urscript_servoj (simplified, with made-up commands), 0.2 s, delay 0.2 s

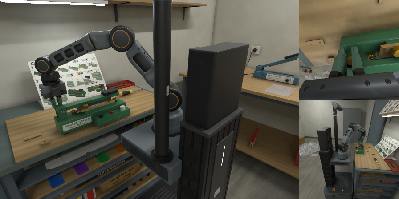R joints -47 30 83 0 68 49, 405 375 124, 0 0 -100, -4 -100 0, 14. Torso joints 430. Base. Camera -452 576 467, 68 -62 -39, -68 -74 -2
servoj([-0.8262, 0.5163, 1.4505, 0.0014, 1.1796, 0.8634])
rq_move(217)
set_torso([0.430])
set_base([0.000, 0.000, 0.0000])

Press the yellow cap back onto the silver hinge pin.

rq_move(185)
